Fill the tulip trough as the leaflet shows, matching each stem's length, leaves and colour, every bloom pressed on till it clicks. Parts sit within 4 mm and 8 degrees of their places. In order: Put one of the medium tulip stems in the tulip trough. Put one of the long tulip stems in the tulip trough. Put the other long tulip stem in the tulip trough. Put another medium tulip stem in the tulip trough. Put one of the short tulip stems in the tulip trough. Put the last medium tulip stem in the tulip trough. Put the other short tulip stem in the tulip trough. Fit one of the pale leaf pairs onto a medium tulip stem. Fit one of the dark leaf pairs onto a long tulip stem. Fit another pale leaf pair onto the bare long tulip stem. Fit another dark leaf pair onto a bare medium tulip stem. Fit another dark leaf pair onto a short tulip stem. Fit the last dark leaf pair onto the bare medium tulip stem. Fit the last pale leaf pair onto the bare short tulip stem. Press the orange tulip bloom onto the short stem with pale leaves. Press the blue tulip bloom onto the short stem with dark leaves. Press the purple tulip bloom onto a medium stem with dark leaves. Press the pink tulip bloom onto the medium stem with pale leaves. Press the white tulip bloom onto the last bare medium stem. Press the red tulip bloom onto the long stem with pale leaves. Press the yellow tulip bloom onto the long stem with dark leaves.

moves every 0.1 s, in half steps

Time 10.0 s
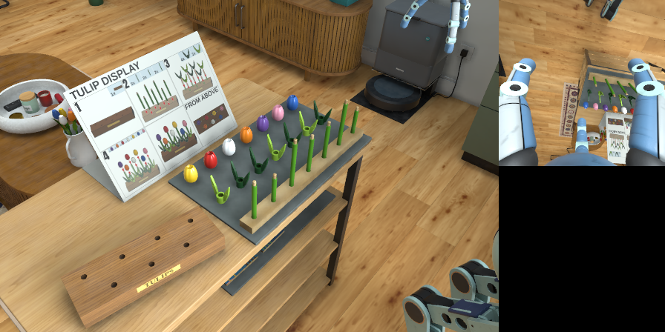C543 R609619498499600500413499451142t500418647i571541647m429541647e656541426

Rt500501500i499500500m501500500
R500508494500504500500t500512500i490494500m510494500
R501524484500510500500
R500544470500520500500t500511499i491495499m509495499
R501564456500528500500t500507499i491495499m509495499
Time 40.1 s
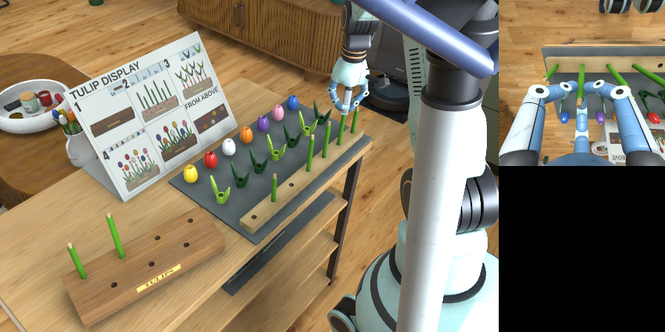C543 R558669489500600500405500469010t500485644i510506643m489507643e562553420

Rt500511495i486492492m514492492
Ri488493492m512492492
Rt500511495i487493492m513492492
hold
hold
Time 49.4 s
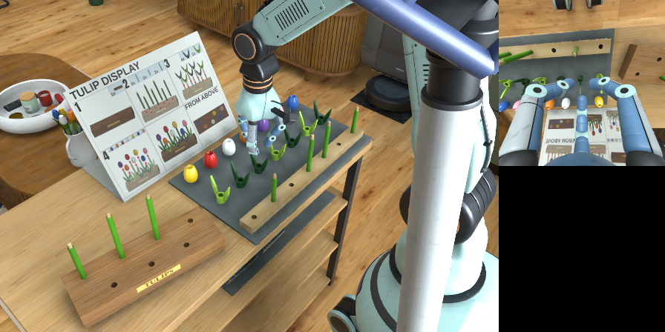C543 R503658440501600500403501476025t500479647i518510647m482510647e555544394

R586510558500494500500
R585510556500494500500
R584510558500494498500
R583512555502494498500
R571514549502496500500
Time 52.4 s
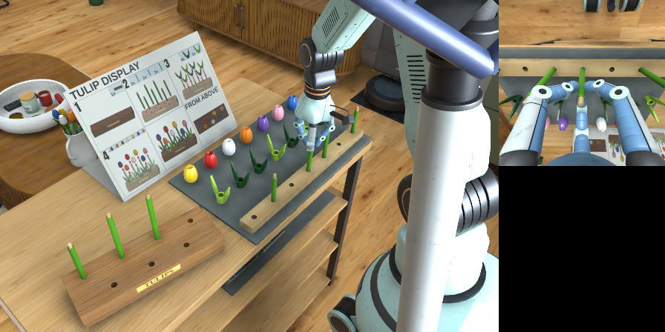C543 R535676462501600501405501469008t500487645i511506645m491505645e555548408

Ri484491489m515491489
Rt500513494i484491490m516491490
hold
hold
R500484500t500513493
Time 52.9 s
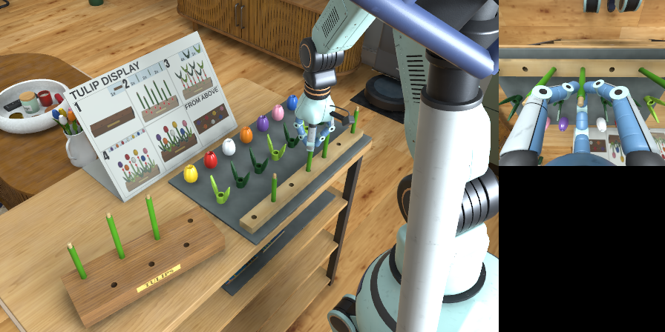C543 R535677462501600501405501469006t500488645i510506644m492505644e555548408

R498466498
R485456489500502502500
R465456480
R442464464498504500500
R425476451498506500500
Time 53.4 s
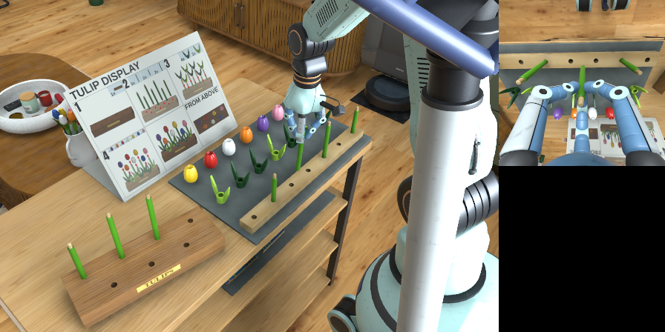C543 R525666455500600500404500471006t500488645i510506644m492505645e557545400

R415484446500508500500
R413486444500508500500
R413488446498508502500
R413490446498506502500i484490490m515490490
R413490446498506502500
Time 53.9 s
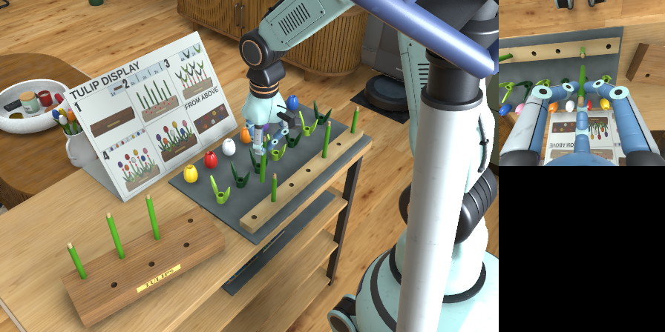C543 R502662440501600500402501478006t500488645i510506645m492505645e553545396

R413490444498508502500
R411490444500508502500
R411490444500508502500
R413490446498508502500
R415490446498506502500
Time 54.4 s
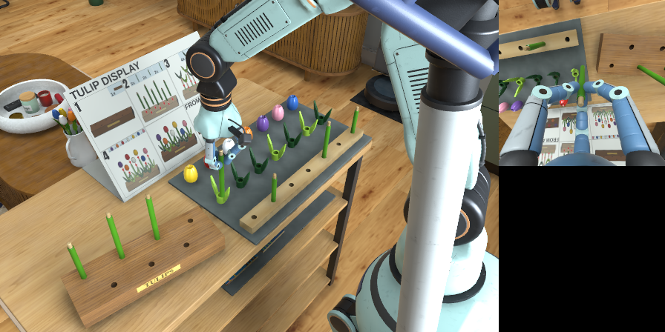C543 R478659425501600500401501485006t500488645i510506645m492505645e545547395

R417492449498506502500
R425494451498506502500
R442500464500504502500
R463506478500502502500
R481508487
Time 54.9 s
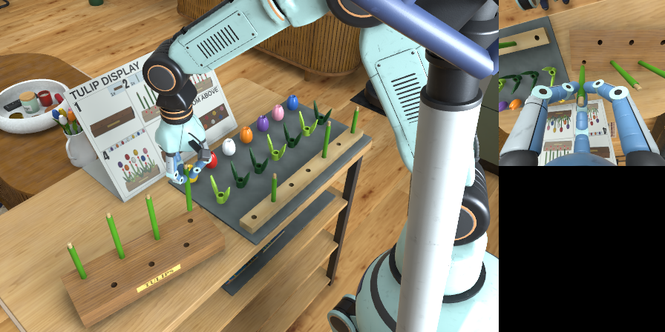C543 R463658414500600500401500489006t500488645i510506645m492505645e535552394

R492508495
R498506500
Rm514489490
hold
R500500500
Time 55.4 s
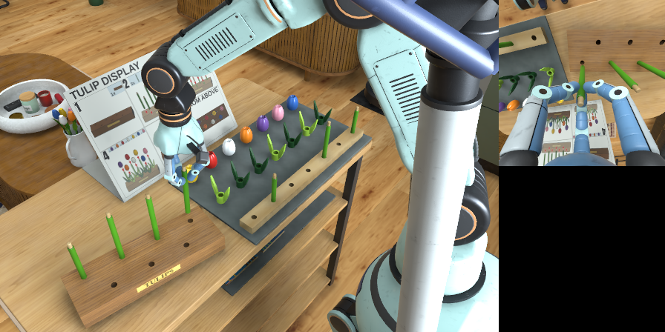C543 R462659414500600500401500489006t500488645i510505645m492505645e534552394

hold
hold
R502512496
R506524494
R504526496
R502522498
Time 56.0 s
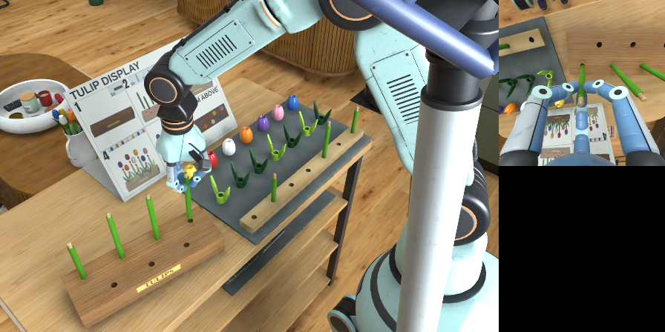C543 R463664413500600500401500489006t500488645i510505645m492505645e533553395

R502520500
R500518500
R500516500
R500512500
R500506500
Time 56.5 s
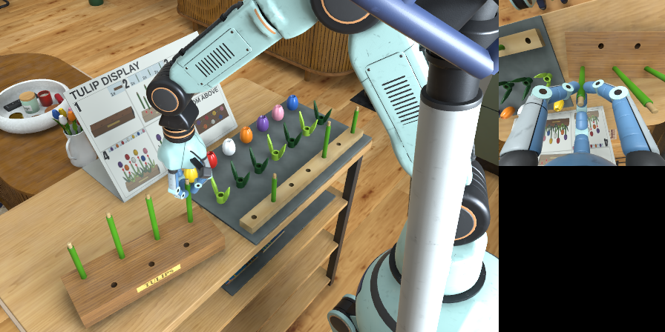C543 R463668413500600500401500489006t500488645i510505645m492505645e531554395

R500502500
hold
hold
R496512500500500498500
R492526499500500494500
R494528500
